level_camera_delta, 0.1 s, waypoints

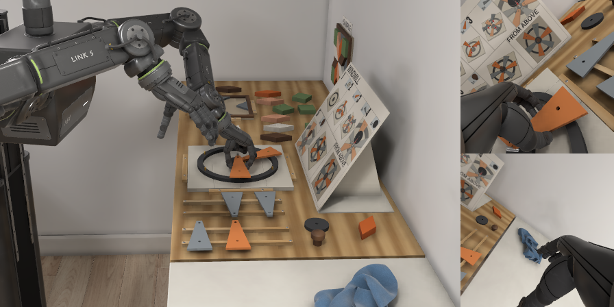R -76 466 1127, 0 100 0, 99 0 -15, 81, tips 13 -10 103, 18 89 104, 3 90 105, -11 90 102, -24 88 86. L 33 740 1589, 0 100 -1, -100 0 -5, 30, tips 12 -17 104, 20 -61 105, 5 -58 105, -9 -36 47, -18 -35 43. Base. Camera 787, 0 41 91, 100 -1 0

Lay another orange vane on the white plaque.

R500500499500500500500t500500500 L501503500498499500485t501486497i499507499m500506498r500500500l500500500 B500500500
